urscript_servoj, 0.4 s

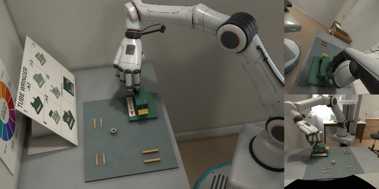R joints 14 37 68 -5 114 -158, 644 -30 116, 0 0 -100, -22 98 0, 15, tips 22 48 176, 34 83 178, 9 86 178, -14 57 89, -30 56 80. Torso joints 396. Base. Camera 251 732 934, 30 -63 -72, -91 -41 -2
servoj([0.2420, 0.6491, 1.1797, -0.0864, 1.9915, -2.7493])
rq_move(226)
set_thumb([0.022, 0.048, 0.176])
set_index([0.034, 0.083, 0.178])
set_middle([0.009, 0.086, 0.178])
set_ring([-0.014, 0.057, 0.089])
set_little([-0.030, 0.056, 0.080])
set_torso([0.396])
set_base([0.000, 0.000, 0.0000])

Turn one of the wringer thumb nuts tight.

servoj([0.2751, 0.5016, 1.4082, 0.1626, 1.6371, -2.3606])
rq_move(254)
set_thumb([0.024, 0.071, 0.168])
set_index([0.032, 0.071, 0.174])
set_middle([0.008, 0.072, 0.172])
set_ring([-0.015, 0.058, 0.083])
set_little([-0.030, 0.058, 0.075])
